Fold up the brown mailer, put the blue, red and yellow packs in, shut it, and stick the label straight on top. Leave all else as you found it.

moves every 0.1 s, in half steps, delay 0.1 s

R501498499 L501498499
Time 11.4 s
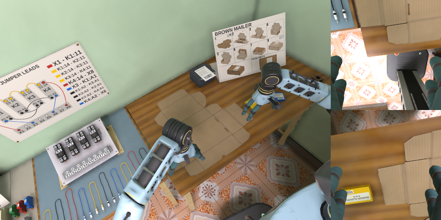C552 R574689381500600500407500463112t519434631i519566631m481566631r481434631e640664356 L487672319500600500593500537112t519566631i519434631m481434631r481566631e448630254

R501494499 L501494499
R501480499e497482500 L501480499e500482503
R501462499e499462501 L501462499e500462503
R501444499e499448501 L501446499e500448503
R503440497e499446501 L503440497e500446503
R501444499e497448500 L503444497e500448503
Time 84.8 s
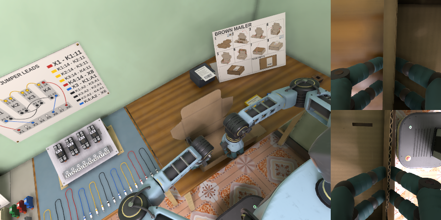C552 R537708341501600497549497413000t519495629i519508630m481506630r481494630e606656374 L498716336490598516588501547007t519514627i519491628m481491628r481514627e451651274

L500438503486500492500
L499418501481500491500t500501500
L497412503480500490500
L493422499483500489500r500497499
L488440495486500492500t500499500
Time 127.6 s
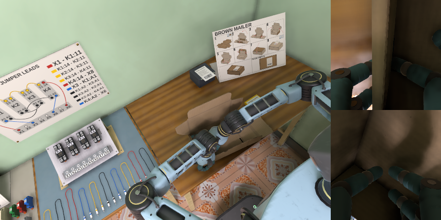C552 R512712355450586501571542444007t519489631i519511631m481511631r481422626e612651376 L505718331493600495592508539003t518512628i519493628m481495632r481505632e455652281

hold
Rr500505503
hold
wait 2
Lt500488495i500521489m500535476
hold
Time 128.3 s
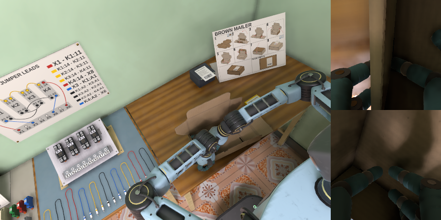C552 R512713355450587501572541444007t519489631i519511631m481511631r481421625e611651376 L505718332493600495592508539003t518512628i519492628m481495633r481505632e455652281

hold
hold
Rr500505503
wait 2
R500500500t500506500i500494500m500494500r500518506
R504494501e497486503
R507490501t500506500i500494500m500494500r500518506
R510486498
R513482498r500515504
R518478501i500497499r500511503
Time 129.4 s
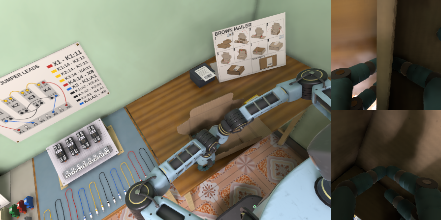C552 R513711355451587500572541443000t519494632i519507632m481505631r481431629e612649376 L505718332493600495592508539003t518512628i519493628m481495633r481505632e455652281

R524474503t500502499r500507501
R526474505r500506501
R520482505r500505500
Rr500505500
Rr500504500
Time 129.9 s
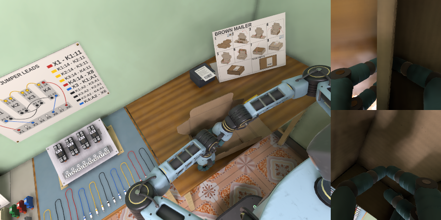C552 R518706356452588500572540443000t519494632i519507632m481504631r481444631e617646377 L505718332493600495592508539003t518512628i519493628m481495633r481505632e455652281

Rr500505500
Rr500505500
Rr500505500
Rr500505500
Rr500505500
Rr500505500
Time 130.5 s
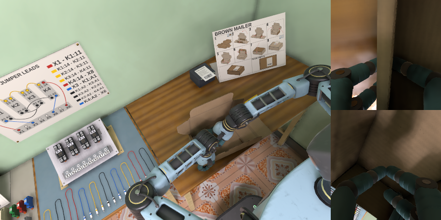C552 R518706356452588500572540443000t519494632i519507632m481504631r481453631e617646377 L505718332493600495592508539003t518512628i519493628m481495633r481505632e455652281

Rr500505500
Rr500505500
R499498499493504505500r500505500
R497498500485508511500r500505500
R494496503474514517500r500505500
R493496505467518521500r500505500
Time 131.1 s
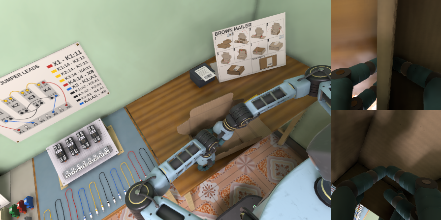C552 R517706356449586497569539439000t519494632i519507632m481504631r481461631e618646376 L505718332493600495592508539003t518512628i519493628m481495633r481505632e455652281

R490496505463520523500r500505500
R490496505463520523500r500505500
R490498505461520524500r500505500
R492498503461520524500r500505500
R492498503461520524500r500505500
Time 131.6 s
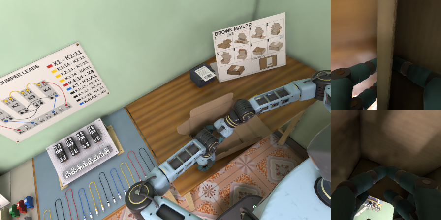C552 R515705357434573483553530421000t519494632i519507632m481504631r481468631e625651375 L505718332493600495592508539003t518512628i519493628m481495633r481505632e455652281

R490496502461520524500r500505500
R489496503463520523500r500505500
R489496503463522523500r500505500
R490498502463520523500r500505500
R490498502461520524500r500506500
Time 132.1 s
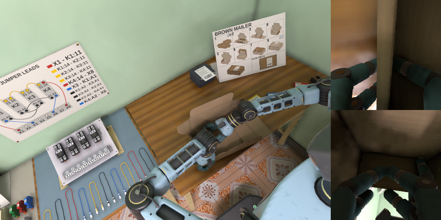C552 R512704357420555476536513408000t519494632i519507632m481504631r481474631e631657372 L505718332493600495592508539003t518512628i519493628m481495633r481505632e455652281

R480498498468516520500r500505500
R464500497r500505500
R453500492r500506500e456508506
R451502491r500505500 Lt500488496i501521488
R459500492r500505500
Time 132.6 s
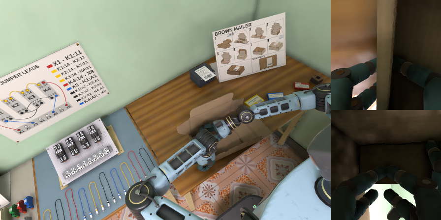C552 R506703357413542475528500404000t519494632i519507632m481504631r481482631e630663369 L505718332493600495592508539003t518512628i519493628m481495633r481505632e455652281

R470502491r500505500
R481502494r500505500
R491504495r500505500
R497506497r500505500
R500508497r500505500
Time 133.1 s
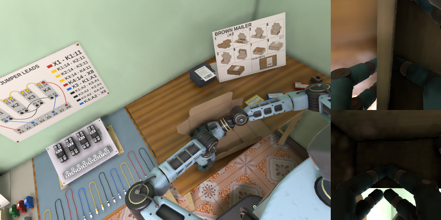C552 R501704356413542475528500404000t519494632i519507632m481504631r481489631e623663371 L505718332493600495592508539003t518512628i519493628m481495633r481505633e455651281

Rr500506500
Rt500503499i500496498m500498499r500502499 L500508497
Rt500505498i500493497m500495498r500505498
hold
Ri500493497r500505498
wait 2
Rr500505498
Rt500504498
hold
Rt500503498i500494497m500495498
Rr500506498
hold
R499506499
R499508499
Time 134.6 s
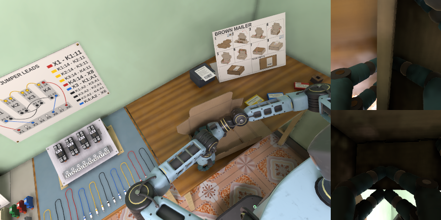C552 R501704356413542475528500404000t519494631i519506631m481504631r481491631e623664370 L505718332493600495592508539003t518512628i519493628m481495633r481505633e455651281

R500512497
R500514497
R500516497
R500518497t500503498
R501520499i500495497
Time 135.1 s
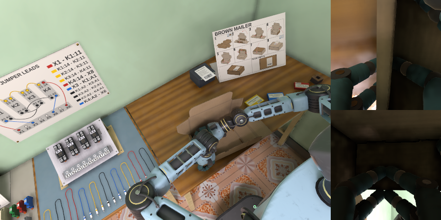C552 R501705356412541475528501404000t519494631i519506631m481504631r481491631e623665370 L505718332493600495592508539003t519512628i519493628m481495633r481505633e455651281

Rr500505498
R500520500t500503499m500496498
hold
Rt500502499i500496498
Rr500504498
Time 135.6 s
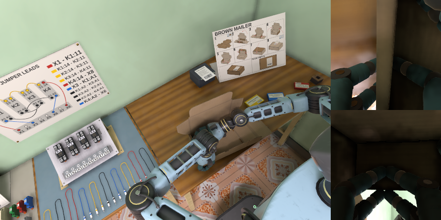C552 R500705356412540475528501404000t519494631i519507631m481504631r481491631e623665370 L505718332493600496592508539003t519512628i519493628m481495633r481505633e455651281

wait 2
R501520499
R501522499
R501524499
R501526499m500497498
R503528500
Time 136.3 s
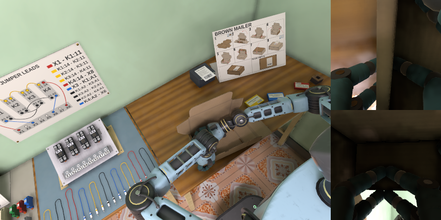C552 R500705355412540475528501404000t519494631i519506631m481504630r481491631e623666369 L505718332493600496592508539003t519512628i519493628m481495633r481505633e455651281

R503530500t500502499
Rr500504499
hold
hold
R501520499
R501512499t500502499
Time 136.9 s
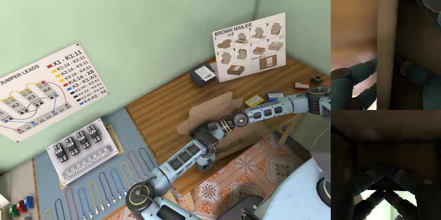C552 R500705356411539475527501404000t519493631i519506631m481504630r481491630e623666369 L505718331493600496592508539003t519512629i519493628m481495633r481505632e455652281

R501504499r500503499
R501498499m500497499
R503494500i500497498
R504492498
R506494500
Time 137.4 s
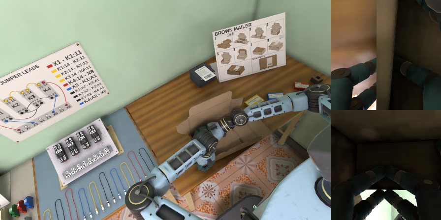C552 R501705356413542475528500404000t519493630i519507630m481504630r481491630e623664370 L505718332493600495592508539003t518512628i519493628m481495633r481505633e455652281

R506498500
R504504501
R503508500
R501512499
R500514497
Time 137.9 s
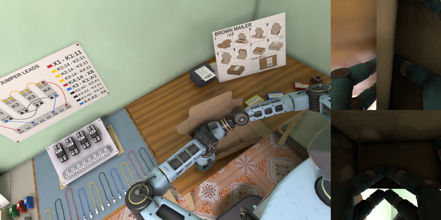C552 R501705356413542475528500404000t519494630i519507630m481504630r481491630e624664370 L505718332493600495592508539003t518512629i519493628m481495633r481505633e455651281

R500518497
R500520497
R499524499
R499526499r500504499
R500528500
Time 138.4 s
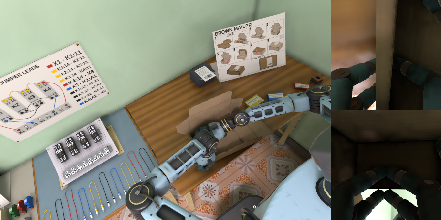C552 R501705356412540475527500404000t519494630i519507630m481504630r481491630e624665370 L505718332493600496592508539003t519512629i519493628m481495633r481505633e455651281

R501530499
hold
hold
L499502501500500500500
R499528499
Lt500487494i501521489
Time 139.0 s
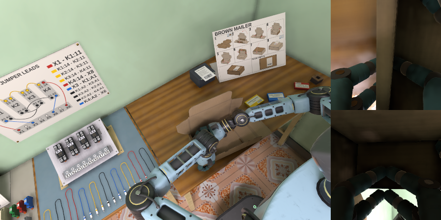C552 R501705356411539475527500404000t519494630i519507630m481504630r481491630e624666369 L505717331493600496592508539003t519513629i519493628m481495633r481505633e455651281

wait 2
L499502501
Rm500496499 Lm500534476r500466476
Lm500533476r500467476
L499502501500500500500t500488494i500520489m500531477r500469477
R501524499t500498500i500500499m500500501r500501500 Lt500494497i500510495m500515491r500485491
R501520499t500486501i500513501m500513502r500490501 Lt500501500i500499500m500496500r500504500
R500512497t500474501i500525501m500526502r500479501 L500502500t500502500i500498500m500493500r500506500
R499504499t500475500i500527501m500530502r500476501 L500502497499500499500t500504500i500496500m500492500r500508500
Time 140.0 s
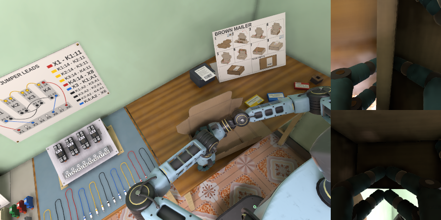C552 R501705356412539475527500404003t519490631i519509630m481504629r481491630e624666369 L505717332492600496591509540005t519513629i519492629m481494632r481506632e455651281

R503498497i500518500m500533502r500475501 L500500497t500514501i500487501m500481499r500519499
R507492498t500491499m500532501r500480500 L501496496499500499500t500526502i500477502m500475499r500531498
R526482502i500502500m500526500r500491500 L503480497t500529502i500482502m500480499r500529497
R553474505t500499500m500515499r500498500 L501460499t500526501m500489499r500513499
R587466506t500502501m500498501r500503501 L503436500t500511500r500501500
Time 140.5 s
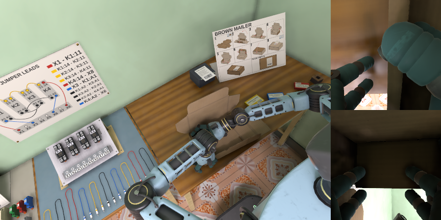C552 R502704356413542475527500404053t519465631i519534631m481539630r481463631e625664370 L505716331493600495592508539045t519535630i519474631m481471632r481533631e455651281

R615460511501498499500m500490501r500504500 L501416499t500493501m500500499r500495501
R634464517504498493500t500502500i500499500r500504500 L504408498t500485501i500499500m500501500
R643474525508496486500 L501408499500498500500i500499500r500497500
R644488532510494480500t500501500m500496500 L513424504500476500500t500493500r500498500
R643502536510492477500t500501500i500499500 L527448509501444499500m500501500r500498500
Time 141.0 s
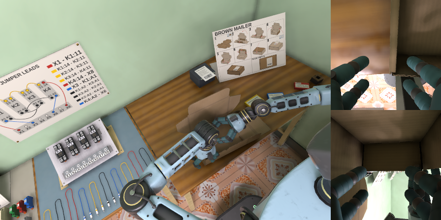C552 R526697360414546476528501404050t519467631i519533631m481534631r481467631e648655366 L505700332493600496591508540048t519534631i519470631m481468631r481533631e453644282

R642514541510492474500 L543470512503416500500
R641526545510492474500 L549486515506402500500
R633538554507492471500 L553494516506396500500
R622550566504492469500 L553496516508394500500
R596550588503492467500 L553496516507394498500
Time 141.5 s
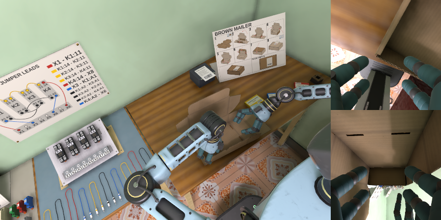C552 R557701369425562476532503405049t519468631i519533631m481532631r481467631e665643355 L513692334496600495556506583046t519531631i519470631m481469631r481531631e457643288

R564544613503490464500 L552496515507394498500
R527530625504488466500 L550502513507400498500
R496514626506488470500e412538569 L546508512507406498500
R475502610506488476500e408528565 L534520510506428500500
R470496589506490481500 L521534503503456500500
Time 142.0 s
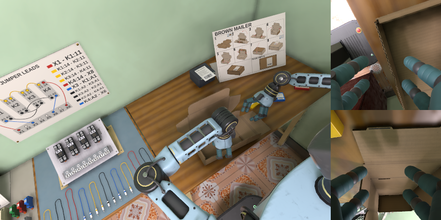C552 R570709392444578473540496408049t519468631i519533631m481532631r481467631e658647361 L525692338499600499483501599046t519531631i519470631m481469631r481531631e463645295

R474494558505492486500 L508536500
R484496529 L503524497501494499500
hold
hold
hold
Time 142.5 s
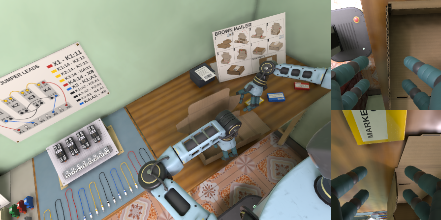C552 R566709405453584472544495411049t519468631i519533631m481532631r481467631e646649368 L528698339500600500464500593046t519531631i519470631m481469631r481531631e465648296

hold
hold
L497498497
R497498497 L496498496
hold
hold
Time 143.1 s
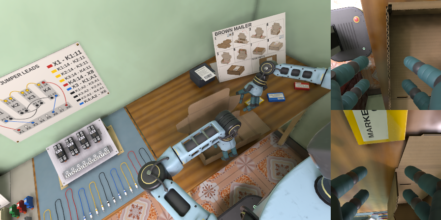C552 R566709405453584472544495410049t519468631i519533631m481532631r481467631e646649368 L527698339500600500464500593046t519531631i519470631m481469631r481531631e465648296

L498500496
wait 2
L504504504500496500500t500495500i500505500m500505500r500495500
L510510509501492501500
L510524509501492501500t500495500m500505500r500495500
L505536507504494501500t500494500i500505500m500505500r500495500
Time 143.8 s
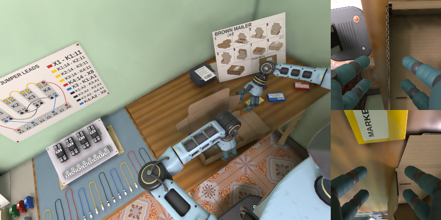C552 R565709405453584472544495410049t519468631i519533631m481532631r481467631e646649368 L528698340500600500463500593040t519528631i519472631m481471631r481528631e465648296

L500544503t500494500i500505500m500505500r500495500
R498498496 L500542500504498501500t500494500m500505500r500495500
L499534499t500494500i500505500m500505500r500495500
L499524499t500494500i500504500m500505500r500495500
L500514497t500494500i500504500m500505500r500495500
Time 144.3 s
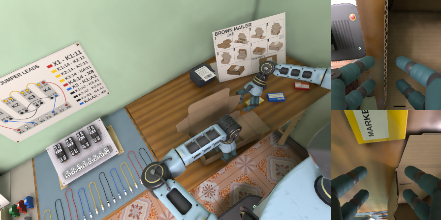C552 R565709405453584472544495410049t519468631i519533631m481532631r481467631e646649368 L529707341498600502460497592025t519520631i519478631m481478631r481522631e466652296

Lt500494500i500504500m500505500r500495500
L500502497t500494500i500504500m500505500r500495500
Lt500494500i500504500m500505500r500495500
Lt500494500i500504500m500505500r500495500
L499500499t500494500i500504500m500505500r500495500
